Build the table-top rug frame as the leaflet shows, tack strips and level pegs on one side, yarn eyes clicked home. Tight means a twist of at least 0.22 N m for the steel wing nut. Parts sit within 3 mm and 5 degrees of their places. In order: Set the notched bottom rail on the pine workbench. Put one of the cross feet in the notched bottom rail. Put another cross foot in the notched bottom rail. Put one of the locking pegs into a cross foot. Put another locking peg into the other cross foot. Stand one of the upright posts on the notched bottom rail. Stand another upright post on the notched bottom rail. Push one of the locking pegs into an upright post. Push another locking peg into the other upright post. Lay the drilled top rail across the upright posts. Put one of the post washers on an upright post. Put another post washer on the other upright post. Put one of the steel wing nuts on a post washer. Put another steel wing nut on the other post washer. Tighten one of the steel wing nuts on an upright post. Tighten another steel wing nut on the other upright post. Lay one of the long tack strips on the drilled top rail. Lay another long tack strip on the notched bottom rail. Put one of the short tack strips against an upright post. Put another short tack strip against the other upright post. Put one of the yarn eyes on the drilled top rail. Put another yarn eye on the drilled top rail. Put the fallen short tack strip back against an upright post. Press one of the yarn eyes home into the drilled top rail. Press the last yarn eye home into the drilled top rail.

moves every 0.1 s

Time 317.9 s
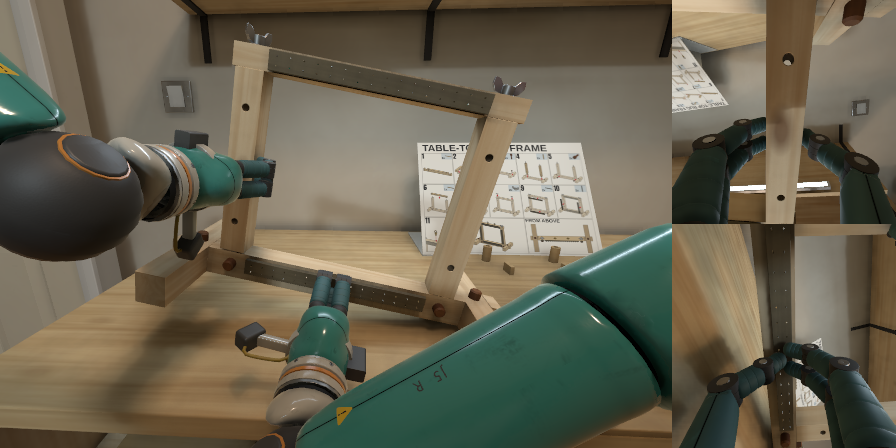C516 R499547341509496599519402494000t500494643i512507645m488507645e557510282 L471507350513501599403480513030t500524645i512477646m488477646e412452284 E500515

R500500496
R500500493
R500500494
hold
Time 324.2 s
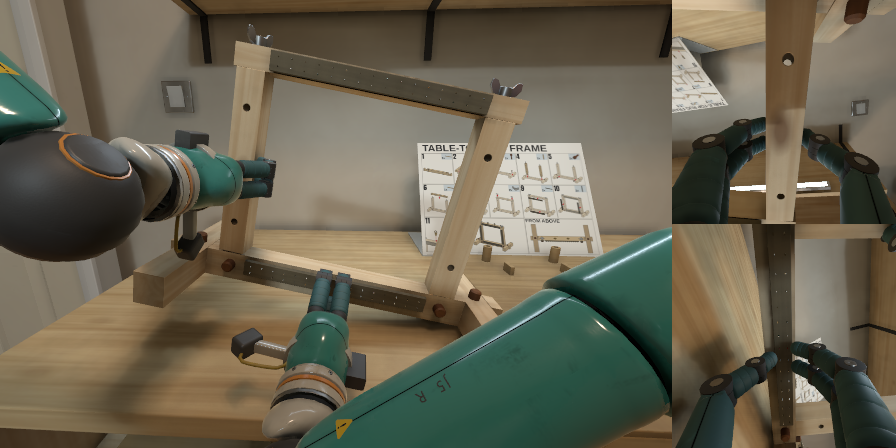C516 R498548339509496599519402494014t500484646i512515646m488515647e557510281 L471507350512501599403480512030t500523645i512477646m488477646e412452284 E500515

R500500488 L494508500500500497500
R499500483 L491513500500500495500
R498497481e499500500 L490515500500500495500m500524492
R498492482 L489518500500500494500
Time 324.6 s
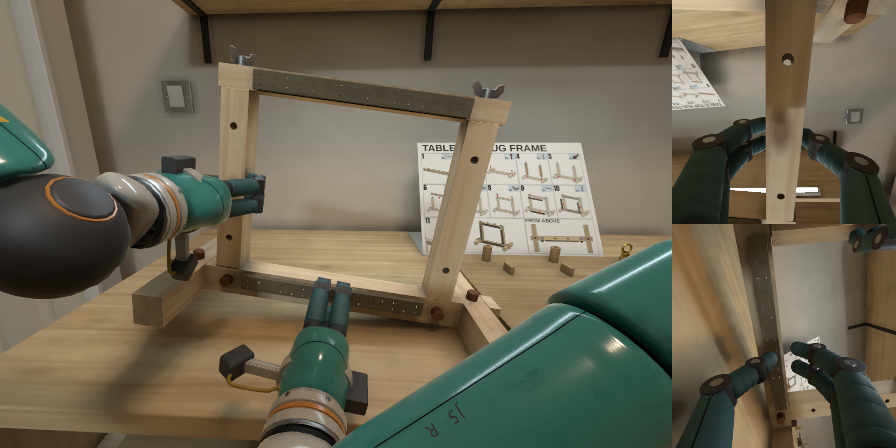C516 R498547331509496600519402494014t500484646i512515646m488515647e557511281 L467513350512501599402487512030t500523645i512477646m488477646e410456284 E500515

R498486485 L488519500500500493500
R499482489e505497502 L489520500500500494500e496516500
R500480491e509501500 L490518500500500494500e498514500
R501481492e510504498 L492515500500500495500
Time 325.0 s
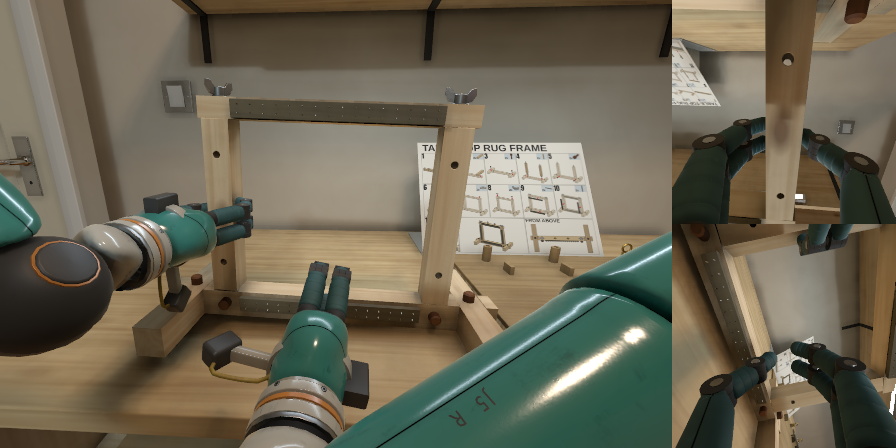C516 R498539326509496600519402494014t500484646i512515646m488515647e559510282 L462522351512500599401497512030t500523645i512477646m488477647e407464284 E500515

R500481492e509504498 L494511500500500497500
R499483493e506503498 L497505500500500498500
R499487494e504502498 L498503500
R500493497e502501499
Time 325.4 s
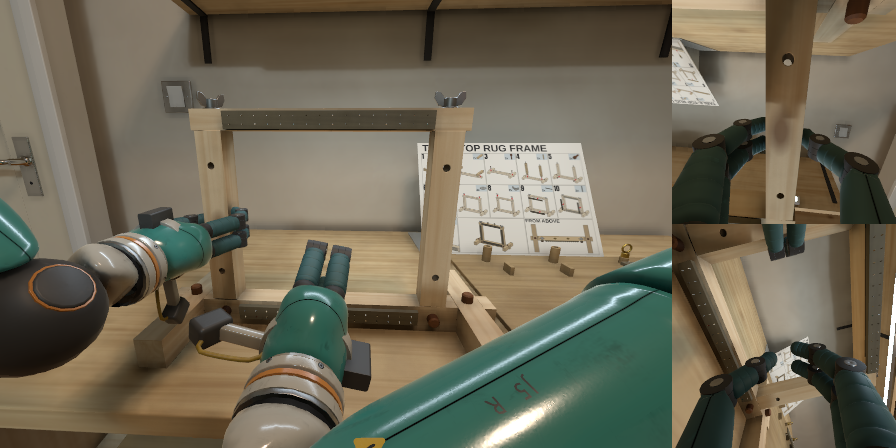C516 R497533324509496600519402494014t500484646i512515646m488515647e562512281 L461525351513500599401500513030t500523645i512477646m488477647e407467284 E500515

R501498499 L500501499
hold
hold
L500500500
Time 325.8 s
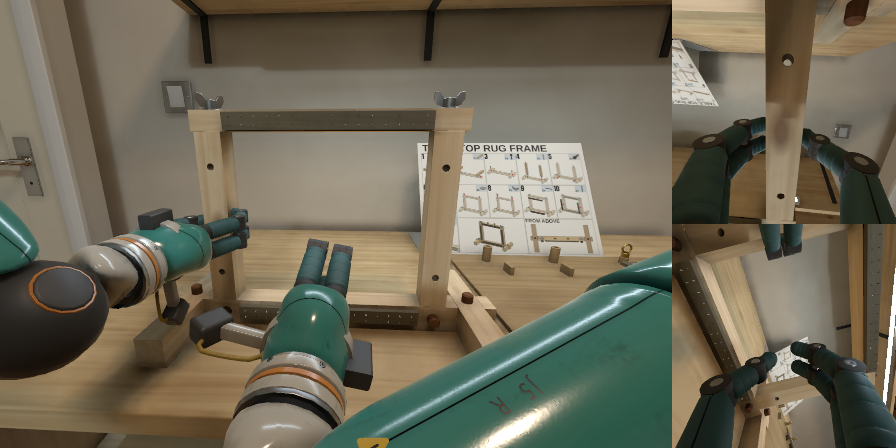C515 R498533324509496599519402494014t500484646i512515646m488515647e562512281 L461525351513500599401500513030t500523645i512477646m488477647e407467284 E500515

hold
Rt500496499i500504500m500504499 L500501500t500477490i500520493m500519493
Rt500490499i500510500m500510499 Lt500492497i500507498m500507498
Rt500491500m500509500 Lt500501500i500499500m500499500
Lt500502500i500498500m500498500
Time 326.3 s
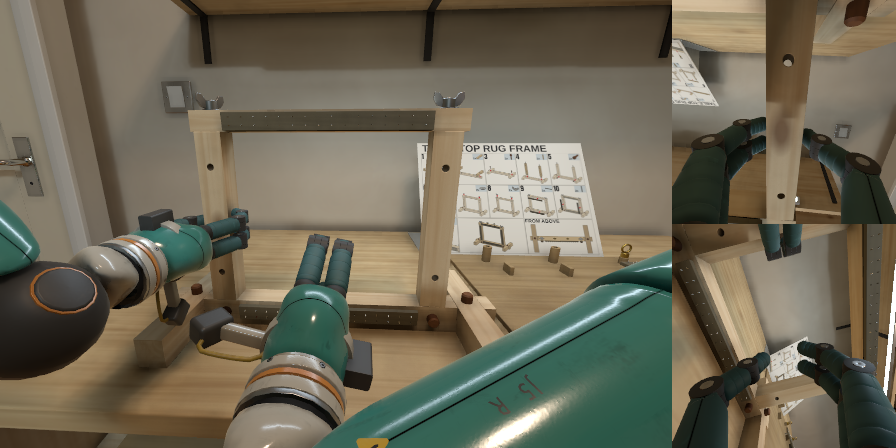C515 R498533324509496599519402494031t500475645i512524646m488523646e562512281 L461526351513500599401500513033t500526645i512475647m488476647e407467284 E500515

Lt500502500i500497500m500497500
Lt500503500i500496500m500496500
Rm500501500 Lt500511500i500489500m500489500
Lt500510500i500491500
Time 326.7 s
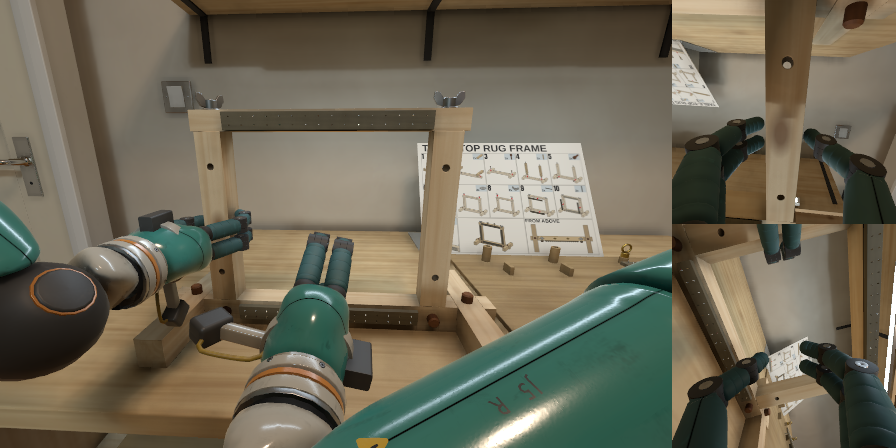C515 R498533324509496600519402494033t500474646i512525646m488525647e562512281 L461526351513500599401499513047t500533645i512468647m488468647e407467284 E500515

Lm500493500
hold
R501500500499500500500 L500499499
R509499500494497498500e518499499 L499499496
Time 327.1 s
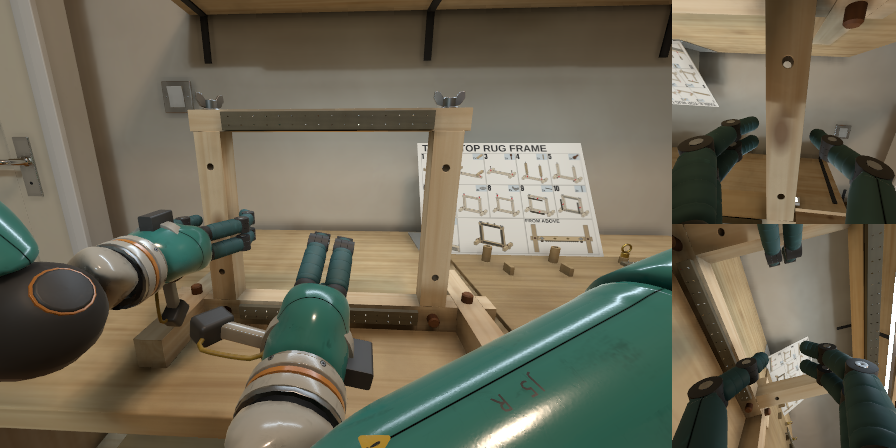C515 R498533324508497600519402496034t500474646i512525646m488525647e562512281 L461526350513500599401499513056t500537645i512465647m488464647e407467284 E500515

R518499500487494495500e537497499 L499499492
R528499500482491492500e550486500 L499500488
R533499500478489490500e556473501 L499501485e491506496
R535497500477488490500e557462499 L498500479e485509492
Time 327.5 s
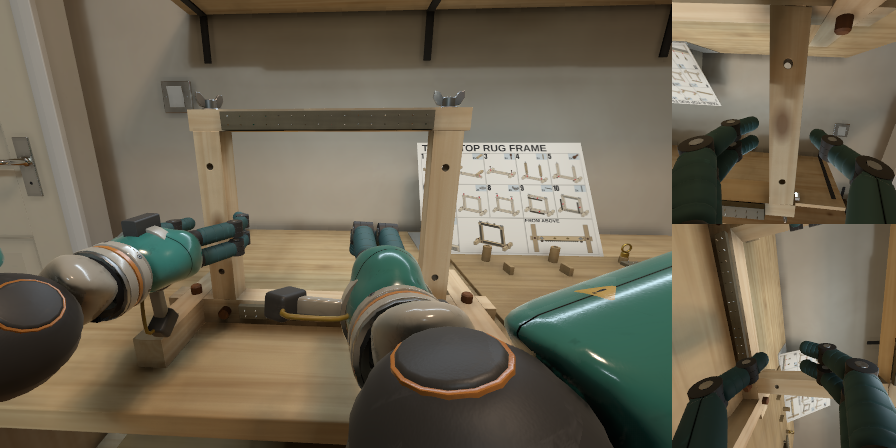C515 R510533324495525597505403526034t500474646i512525646m488525647e582505281 L460526345513500599401499513056t500537645i512465647m488464647e404468283 E500515

R535499499476488490500e555457495 L496498473499499499500
R535498500476489490500e551452491 L495483471498495495500
R534499500476489490500 L494466474496490490500
R529499500479490492500 L493451481493485486500
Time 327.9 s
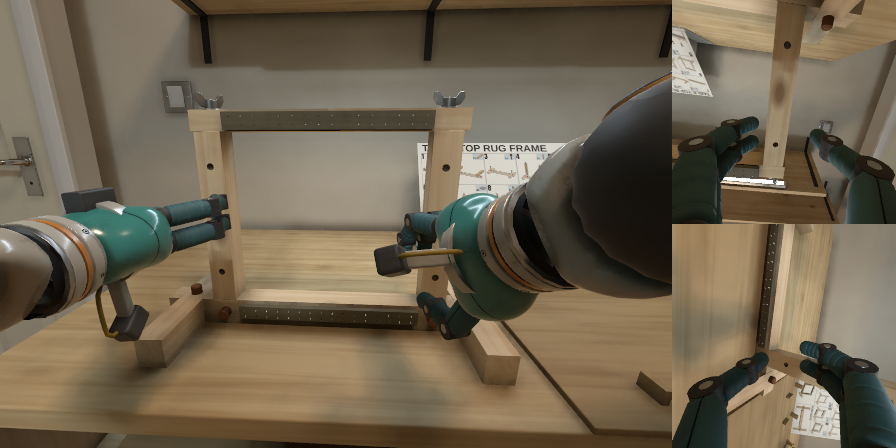C515 R525533323485558580484419556034t500474646i512525646m488525647e604486277 L457516333502505600401510502056t500537645i512465647m488464647e399467280 E500515

R522500500484493494500 L492443489490481483500e496463493
R512500501491496496500 L492439498489479480500e500456493
R504500501 L491439505489477478500e502459492
L490445514488476477500e502466492
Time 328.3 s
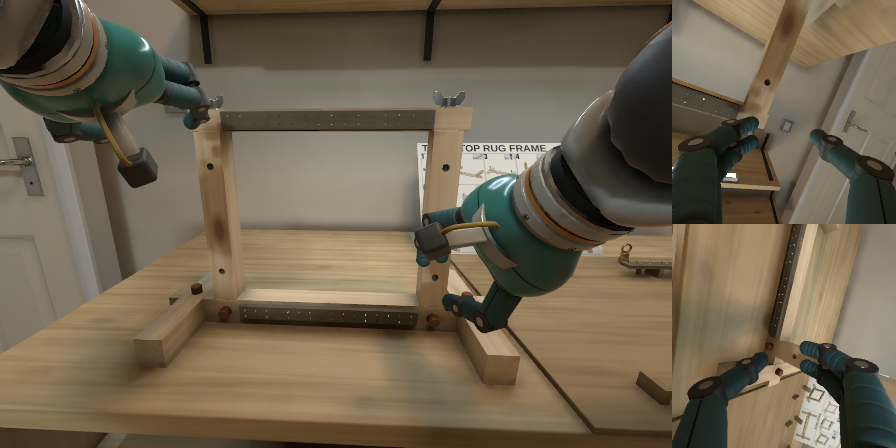C515 R529533323484567572477426564034t500474646i512525646m488525647e611477274 L453490333475525594413537467056t500537645i512465647m488464647e397450276 E500515

L489449523488475477500e505472494
L489455533487475477500e511479499
L490463540487477477500e517486505
L492474540489481480500e519491508
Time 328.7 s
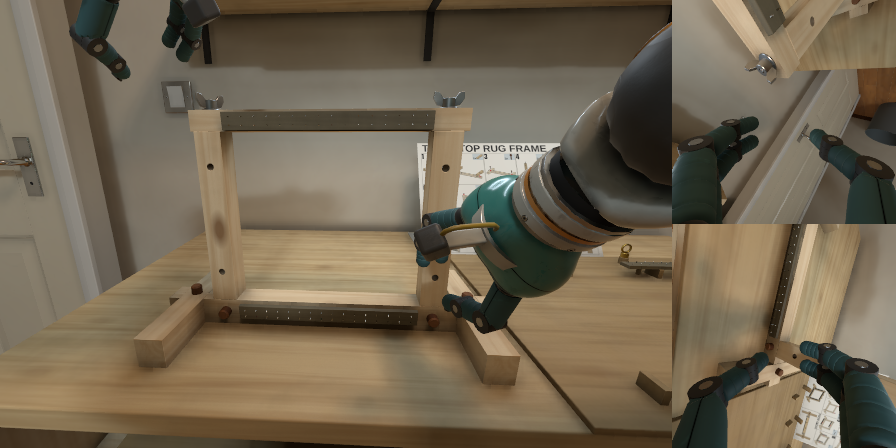C515 R529533323484567572477426564034t500474646i512525646m488525647e611477274 L448472348458553574447551433056t500537645i512465647m488464647e402440276 E500515

L493483534493486486500e518496509
R500499500 L495491520497492492500
hold
L499499500500500500500
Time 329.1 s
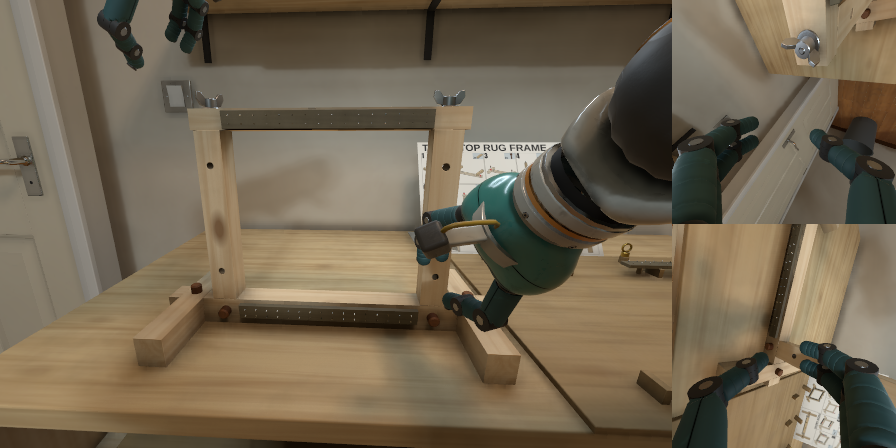C515 R529533323484567572477426563034t500474646i512525646m488525647e611477274 L447469355457561566459553425056t500537645i512465647m488464647e407439278 E500515

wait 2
L500500500
hold
L500499500
hold
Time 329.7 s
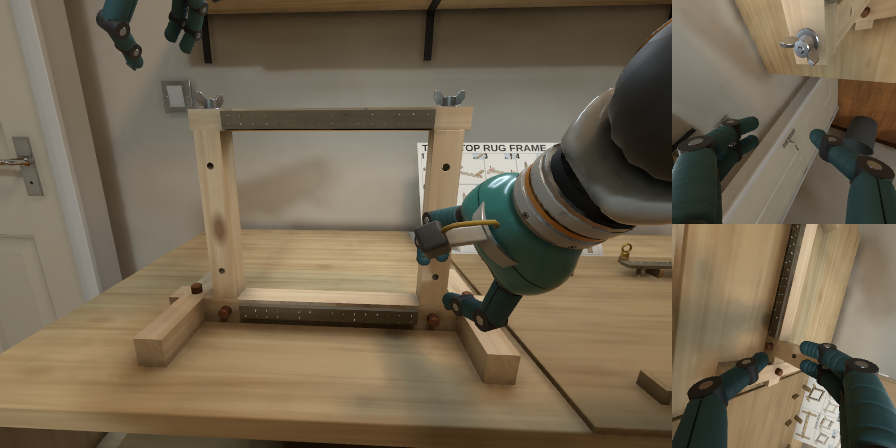C515 R529533323484567572477426563034t500474646i512525646m488525647e611477274 L446469355457561566459552425056t500537645i512465647m488464647e407439278 E500515

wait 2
B502498498
B504495493
B507491488
L501500501 B510487483
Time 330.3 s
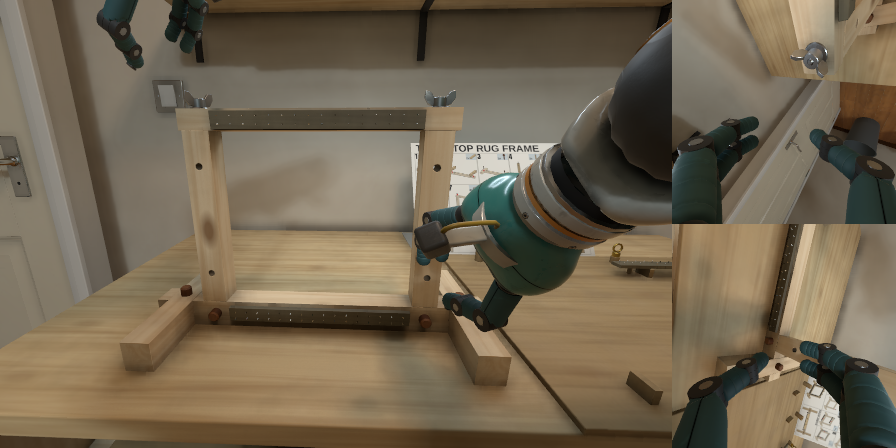C515 R529533323484567572477426563034t500474646i512525646m488525647e611477274 L446469355457561566459552425056t500537645i512465647m488464647e407439278 E500515

L501500501 B513483479
B515479475
B518476471
B520474467
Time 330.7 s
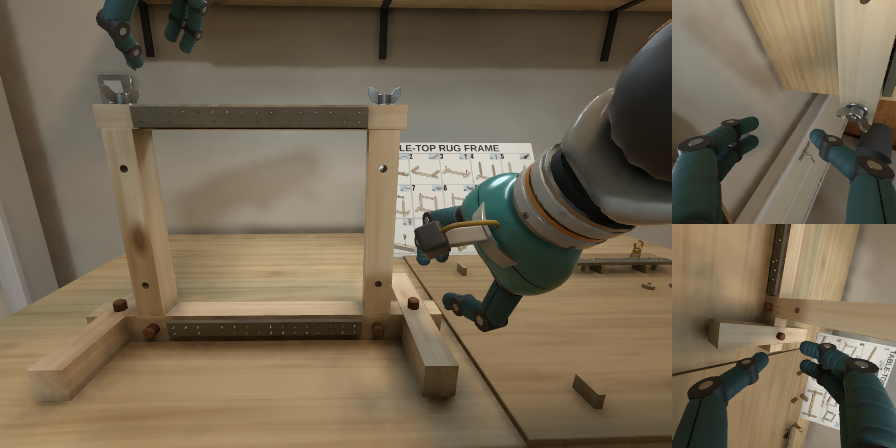C515 R529533323484567572477426563034t500474646i512525646m488525647e611477274 L446469355457561566459552425056t500537645i512465647m488464647e407439278 E500515

B522471463
B524468460
B525466458
B526464455
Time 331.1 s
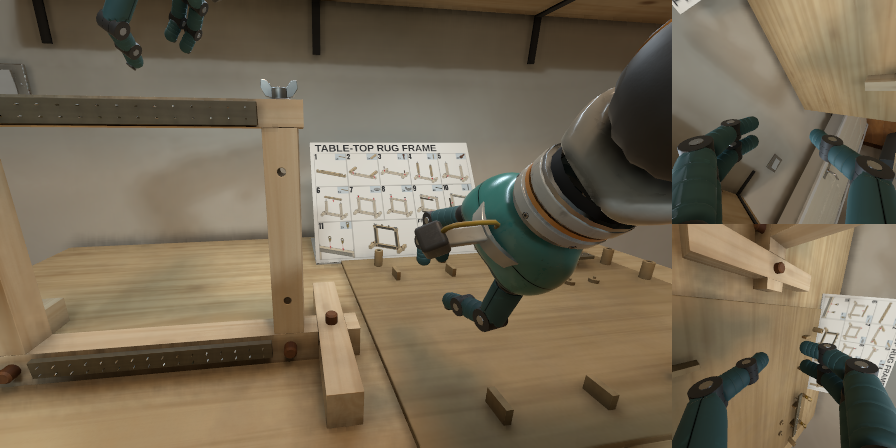C515 R529533323484567572477426563034t500474646i512525646m488525647e611477274 L446469355457561566459552425056t500537645i512465647m488464647e407439278 E500515

B527462453
B528461452
B529461451
B529460450
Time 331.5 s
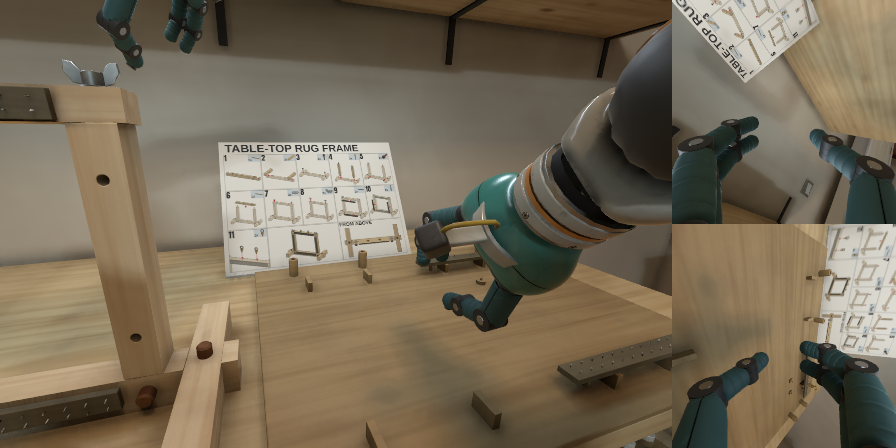C515 R529533323484567572477426563034t500474646i512525646m488525647e611477274 L446469355457561566459552425056t500537645i512465647m488464647e407439278 E500515

B529460450
B528461451
B528461452
B527463454
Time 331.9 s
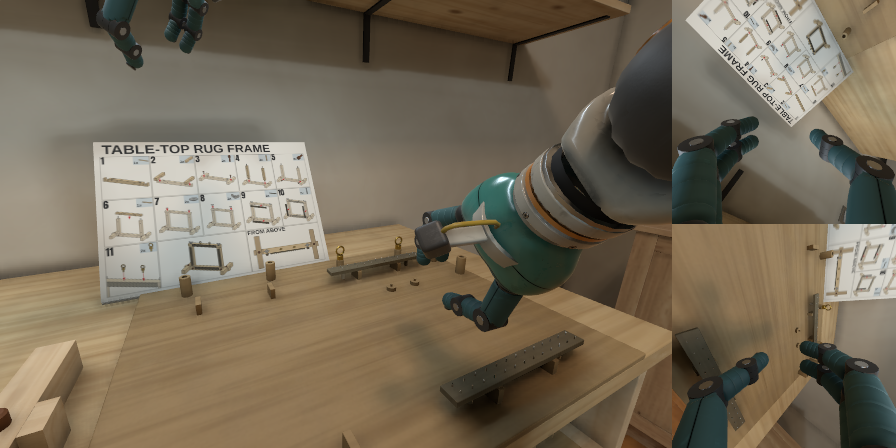C516 R529533323484567572477426563034t500474646i512525646m488525647e614477273 L446469355457561566459552425056t500537645i512465647m488464647e410439281 E500515

B526464455
B525466458
B524468461
B521471464
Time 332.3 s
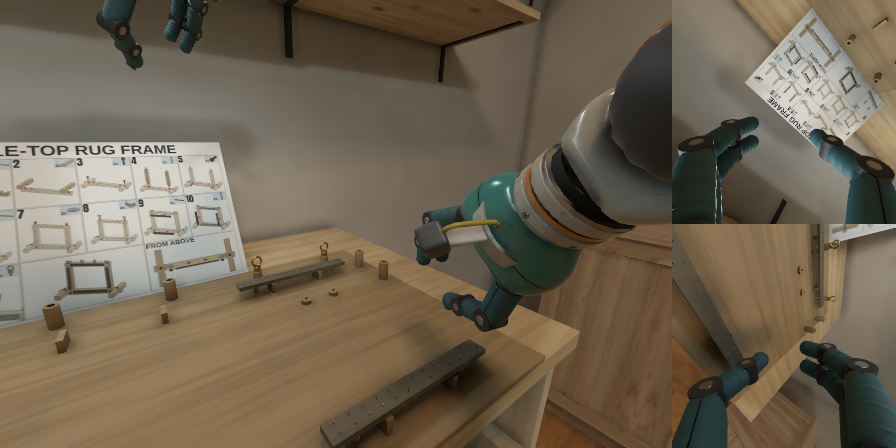C516 R529533323484567572477426563034t500474646i512525646m488525647e611477274 L446469355457561566459552425056t500537645i512465647m488464647e407439278 E500515

B519474467
B517478471
B515481475
B512484479
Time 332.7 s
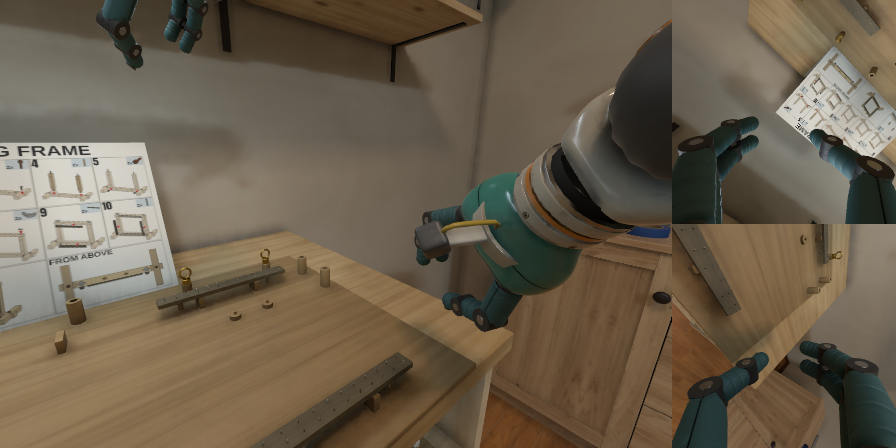C516 R529533323484567572477426563034t500474646i512525646m488525647e612477273 L446469355456561566459552425056t500537645i512465647m488464647e408439280 E500515

B510487484
B507491489
B504495494
hold
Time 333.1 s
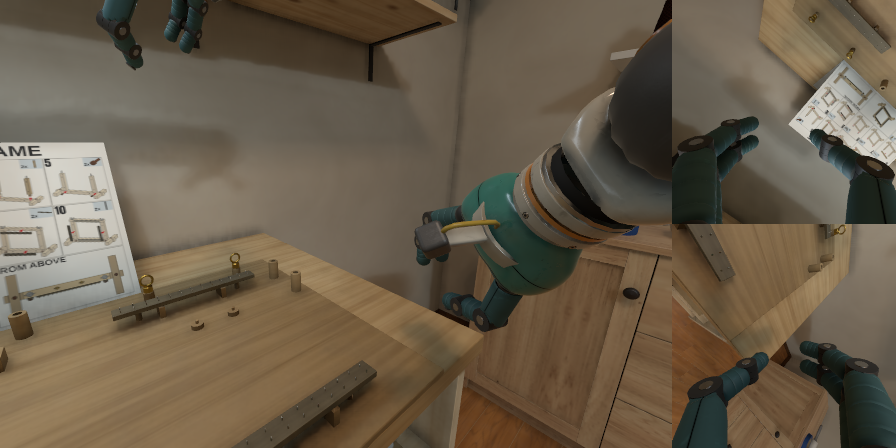C516 R529533323484567572477426564034t500474646i512525646m488525647e611477274 L446469355456561566459552425056t500537645i512465647m488464647e407439278 E500515

hold
hold
hold
hold
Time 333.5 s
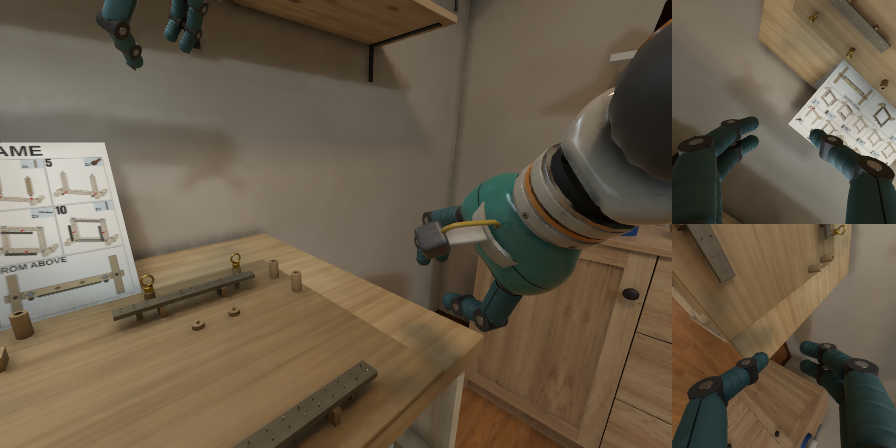C515 R529533323484567572477426563034t500474646i512525646m488525647e611477274 L446469355457561566459552425056t500537645i512465647m488464647e407439278 E500515

R490503495494497497500 L499514501498495496500t500494501i500507500m500507500
R479507489487494494500 L497530501495490490500t500498501i500501500m500501500
R469511485481491492500 L496544503492485486500t500491499i500507499m500507499
R463513482478489491500 L496552504491482484500t500497500i500504500m500504500
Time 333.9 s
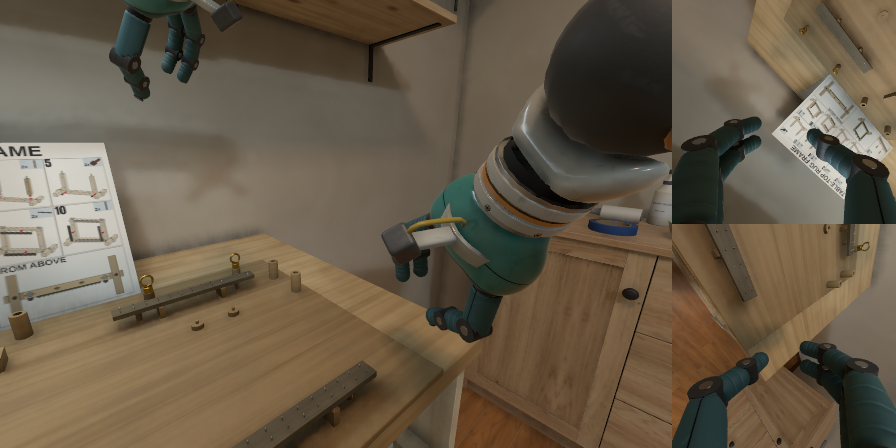C515 R523535319484577562469436571034t500474646i512525646m488525647e604475279 L445478355457569558472552419050t500534646i512468647m488467647e408445281 E500515

R461514481476488490500 L496556503491481482500t500495500i500505500m500505500e505526510
R461514480475488490500 L495556503491481482500t500496500i500504500m500505500e502526507
R460514479475488490500 L494555503491481482500t500491498i500506499m500507499e502528507
R461515480476488490500 L495557503490481482500t500480494i500516496m500516496e502531506
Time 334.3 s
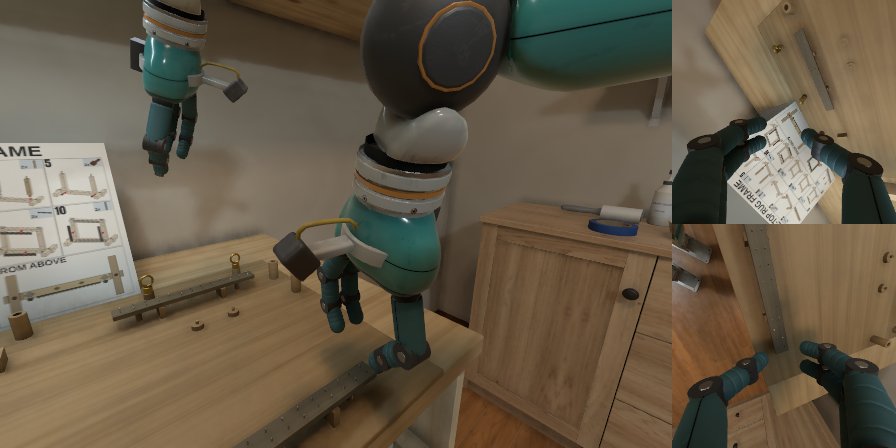C515 R504543309490597524445475580034t500474646i512525646m488525647e583473289 L443506356465588532515539409035t500526645i512474646m488474646e410457285 E500515

R466512483480490491500 L495556503491480482500t500495499i500504499m500504499e502531505
R474508486484492493500 L495555503491481482500t500506502i500497501m500497501
R486505492491496497500 L495556502491481482500m500493502
R496502497 L494555502491482483500
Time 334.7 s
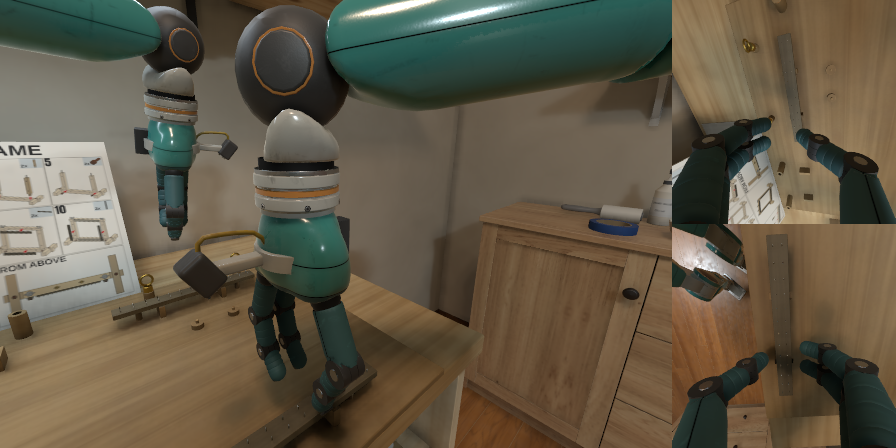C515 R493546302499600500435499576034t500474646i512525646m488525647e567476292 L442527357482597513545520413027t500522644i512478646m488478646e411471287 E500515

R501501500500500500500 L495547503493484485500
L497536502495488488500
L498520501497493494500
L499506500499498498500
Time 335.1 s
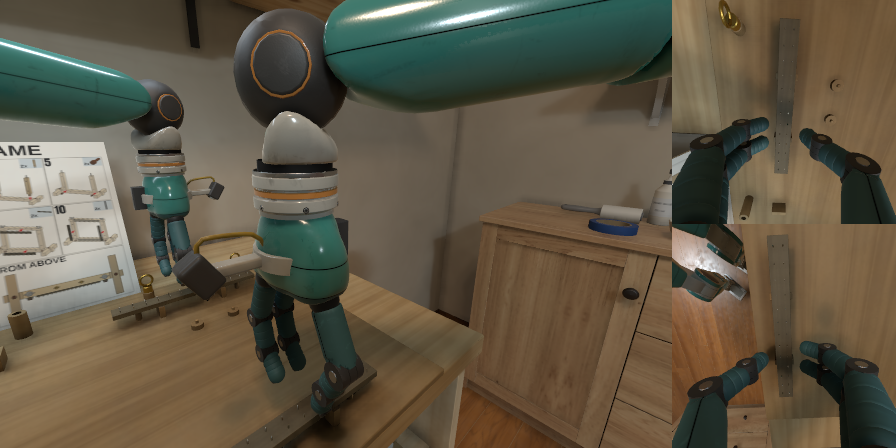C515 R493546302499600499434500575034t500474646i512525646m488525647e567476292 L441546357501600500565500424033t500526645i512476646m488476646e414481287 E500515

L500499500
hold
R500500500
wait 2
R499500500
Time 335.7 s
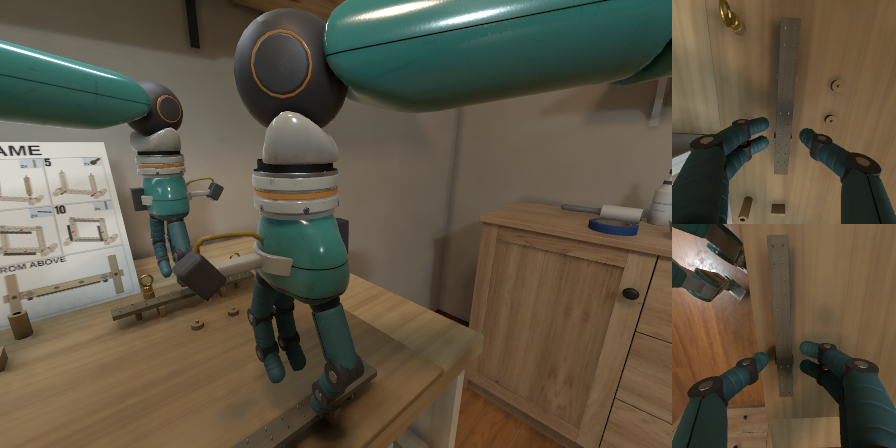C515 R493546302499600500435499576034t500474646i512525646m488525647e567476292 L440546357501600500566499425033t500526645i512476646m488476646e414481287 E500515

hold
hold
hold
R500508499 L500507500
R500515499500500499500 L500515499500501500500
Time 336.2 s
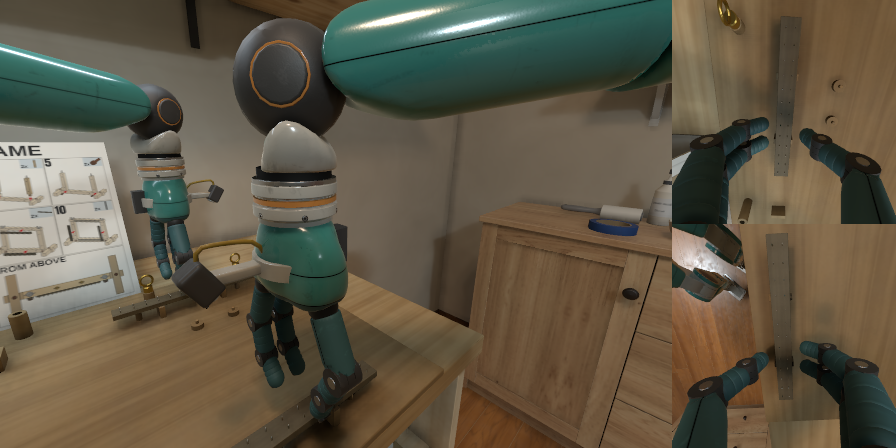C515 R493549302499600499435500576034t500474646i512525646m488525647e566477292 L440549357501600500566499425033t500526645i512476646m488476646e414481287 E500515

R500517499 L500517499
R499513500 L500514500
R500511500 L500511500
R500508500 L500507500
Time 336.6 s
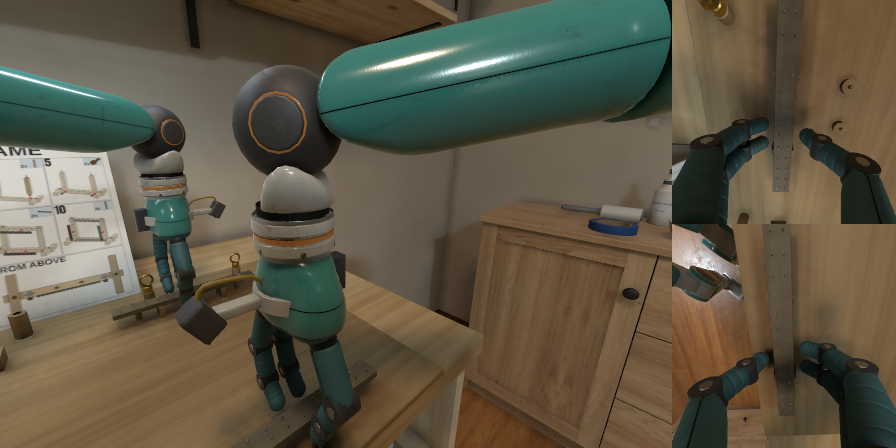C515 R492554302500600499435500576034t500474646i512525646m488525647e565480292 L440554357501600500565499424033t500526645i512476646m488476646e415485287 E500515

L500503500
hold
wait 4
L499501500
hold
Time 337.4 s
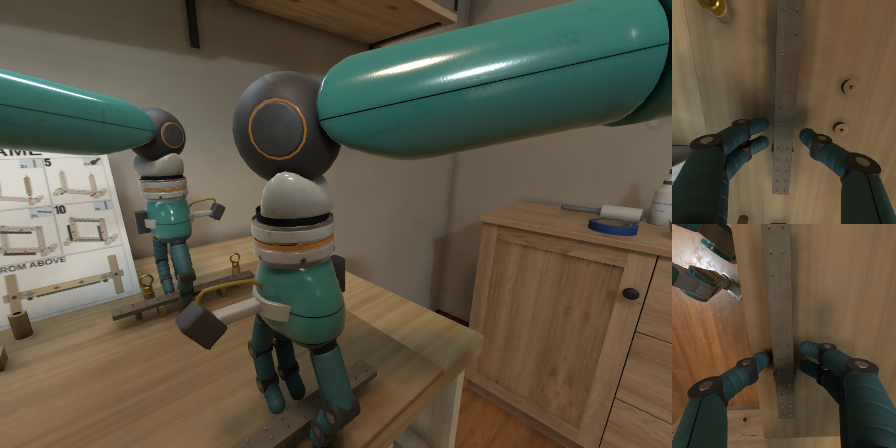C515 R492555302500600500435500576034t500474646i512525646m488525647e565481291 L440555357501600500565499424033t500526645i512476646m488476646e415485287 E500515

hold
hold
Rt500505500i500495500m500495500 Lt500496500i500504500m500505500
hold
Rt500505500m500495500 Lt500496500i500504500
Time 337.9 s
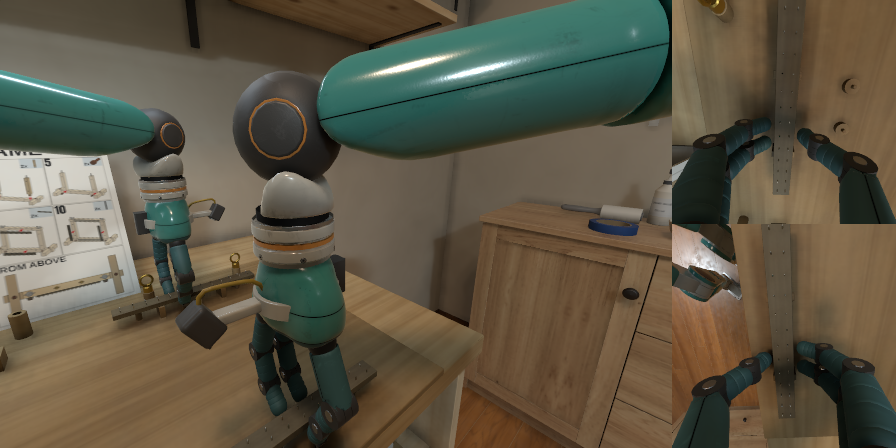C515 R492555302500600500435500576026t500478646i512521646m488521647e565481291 L440555357501600500565499424026t500522645i512479646m488479646e415485287 E500515

Rt500505500i500495500m500495500 Lt500496500i500504500m500505500
Rt500505500i500495500m500495500 Lt500496500i500504500m500505500
Rt500505500i500495500m500495500 Lt500496500i500504500m500505500
Rt500501500i500499500m500499500 Lt500501500i500504500m500500501
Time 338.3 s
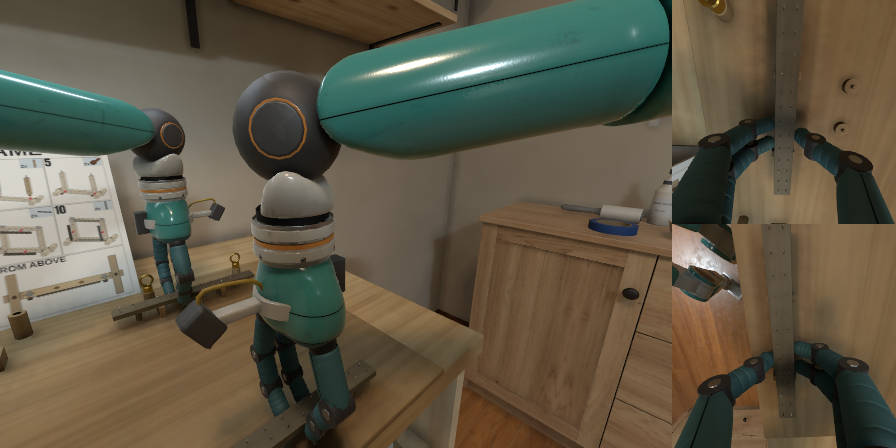C515 R492555302500600500435500576019t500482646i512518647m488518647e565481291 L440555357501600500565499424020t500519646i512482646m488483647e415485287 E500515

Rt500506497i500497498m500496498 Lt500499500i500499500m500501500
Rt500511495i500493497m500492496 Lt500494498i500502499m500504498
Rt500514494i500490496m500489496 Lt500489496i500506498m500508497
Rt500512495 Lt500486495i500510497m500511496
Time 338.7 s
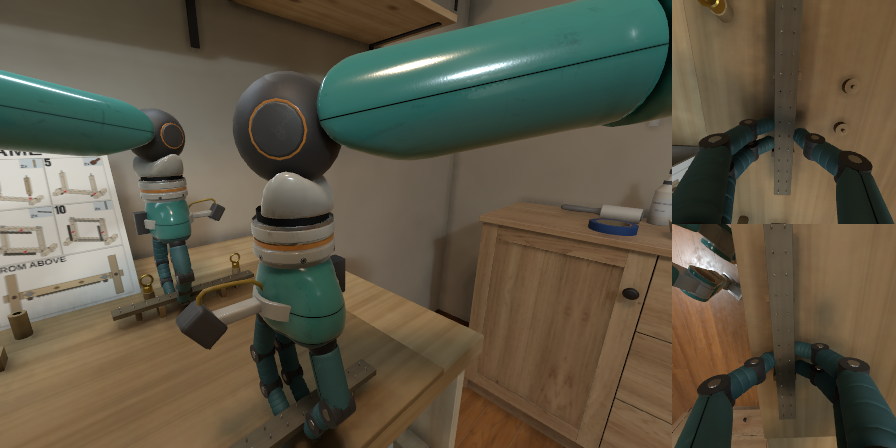C515 R492555302500600500435500576017t500483645i512518646m488517646e565481291 L440555357501600500565499424018t500518645i512483646m488483647e415485287 E500515

hold
R500499500 L500499500t500488496
R500497500 L500496500
R500492500e501492500 L500491500
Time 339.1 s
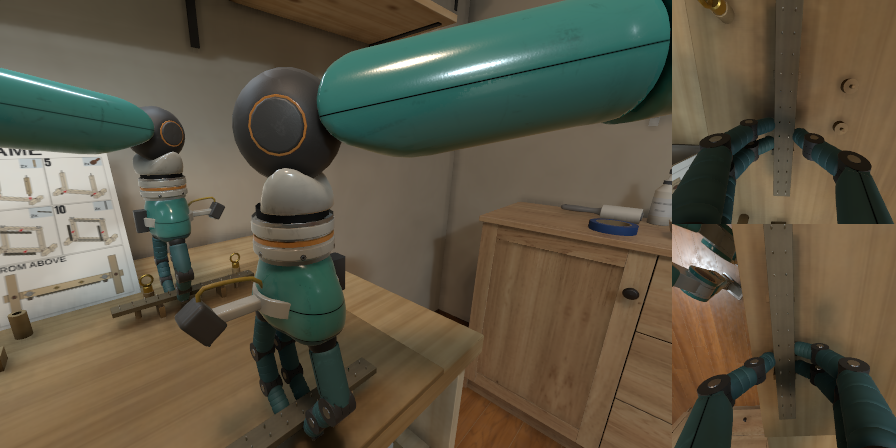C515 R492554302500600500435500576017t500483645i512517646m488517646e565480291 L440554357501600500565499424017t500517645i512483646m488484647e415485286 E500515

R500485500e501488501 L500485500
R500478500e502486501 L500478500
R501473500e503485501 L500472499
R507469504506497497500e505477501 L503466490500503500500e483480496
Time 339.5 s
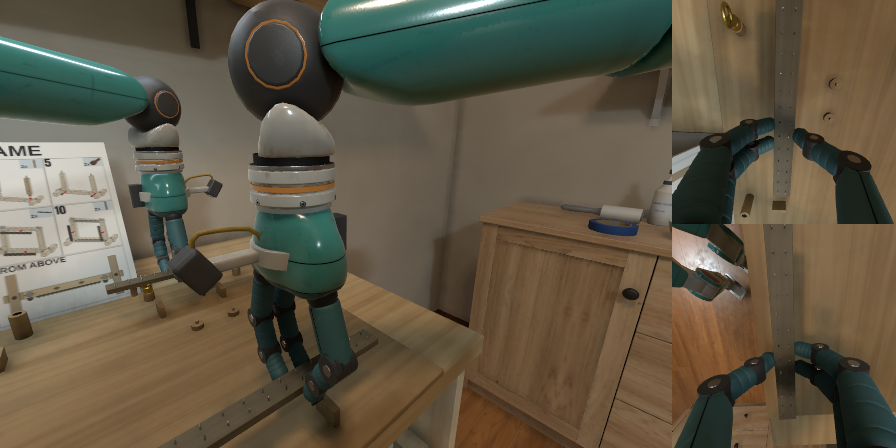C515 R492545302499600500435500576017t500483645i512517646m488517646e566475292 L440545357501600500565499424017t500518645i512483646m488484647e413481286 E500515

R518470510516493493500e507470500 L507466472500508500500e469480489
R527472515524490489500 L511467457500511500500e463482483
R532475517527488486500 L513467451500513500500
R535479518529487485500 L514469448499515500500
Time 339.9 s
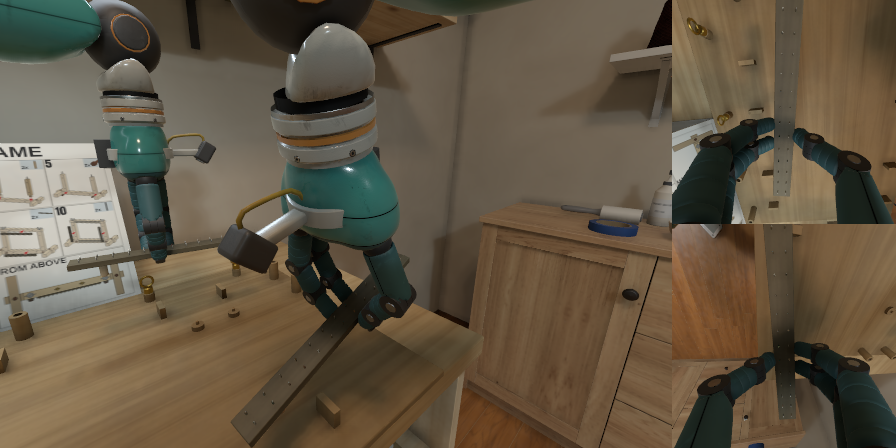C515 R506532310514592537422487561017t500483645i512517646m488517646e570461291 L445529338501600501550501414017t500517645i512483646m488484647e399473280 E500515

R535481519530487486500 L515470447498515500500
R535480520530487486500 L515469447499514500500
R535481519529488485500 L515469447499514499500
R534481519529488485500 L514469448499515499500e487482488
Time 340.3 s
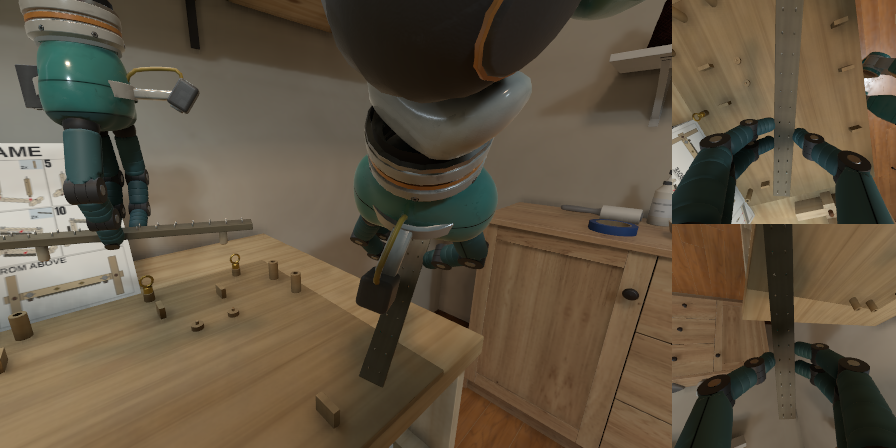C515 R521524319519562576409483537017t500483645i512517646m488517646e575454289 L451515315501600501530500405017t500518645i512483646m488484647e390466273 E500515

R534481520530487486500 L514468449499515500500e491480491
R535482520530487486500e513494496 L515468448499515500500e495482493
R536482521530487486500e513496496 L516468448499515500500e498483495
R532483519528488488500 L514470453499513500500e501483497
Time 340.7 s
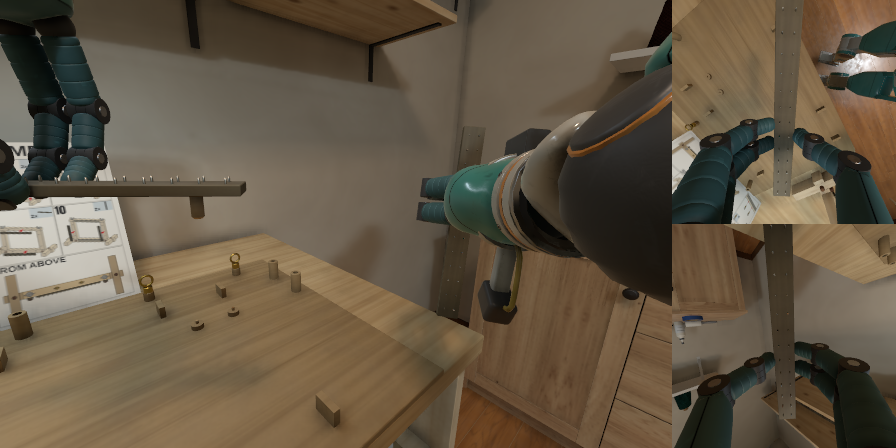C515 R537515329511519598401492512017t500483645i512517646m488517646e581451287 L457501292500600501508501400017t500518645i512483646m488484647e387458269 E500515

R526488515522490490500e518507496 L511477461498511500500e502486499
R517491510515493493500e519509496 L508484474499508499500
R508497504507497496500e510507498 L504493489
hold
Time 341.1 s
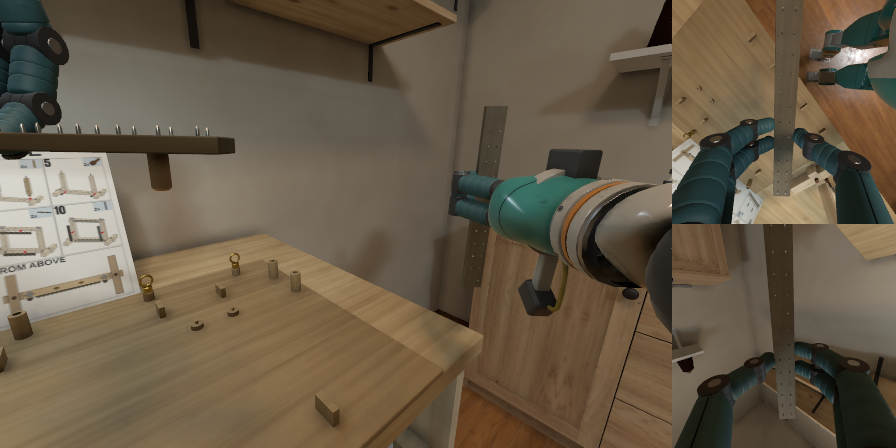C515 R543511333503500600400499503017t500483645i512517646m488517646e587453286 L460496283501600500499500400017t500518645i512483646m488484647e387453269 E500515

L500500501499500500500
L500501500
hold
hold
L501499500
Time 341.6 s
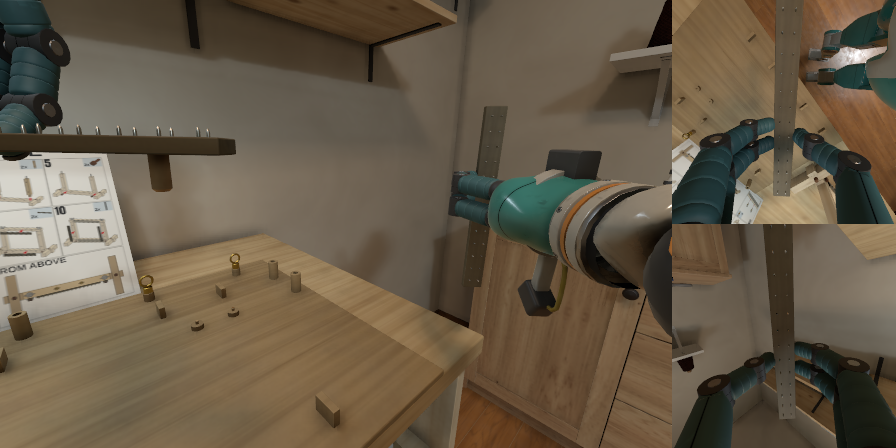C515 R543511333503500600400499503017t500483645i512517646m488517646e587453286 L460496283501600500499500400017t500518645i512483646m488484647e387453269 E500515

hold
hold
hold
B499501501
B497503503
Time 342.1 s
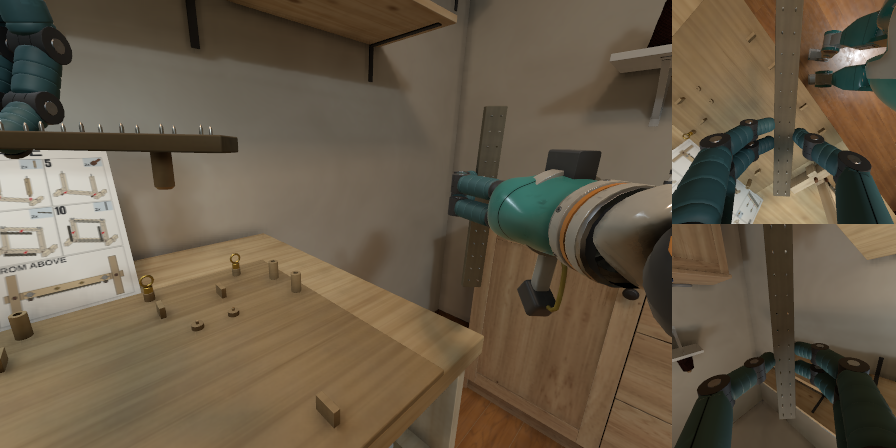C516 R543511333503500600400499503017t500483645i512517646m488517646e587453286 L460496283501600499499499400017t500518645i512483646m488484647e387453269 E500515

Li500510496m500510497 B495507507
B492510511
B489513514
B486516517
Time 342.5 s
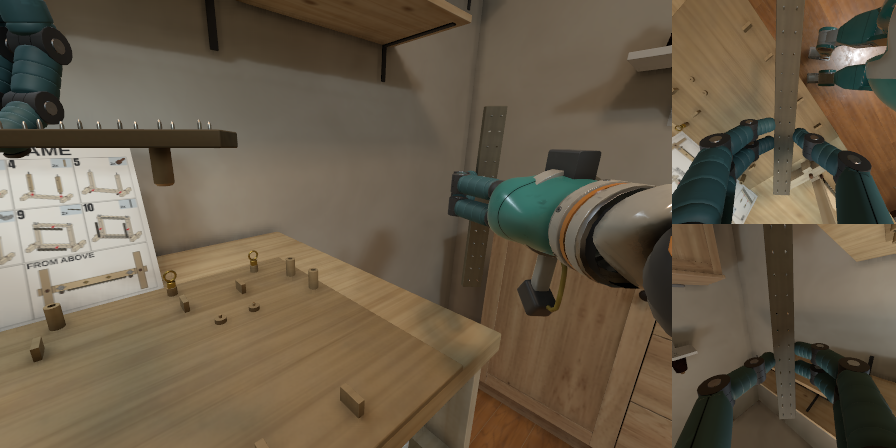C516 R543511333503500600400499503017t500483645i512517646m488517646e587453286 L460496283501600499499499400017t500518645i512483646m488484647e388453269 E500515

B483520520
B481522523
B479525527
B477527529
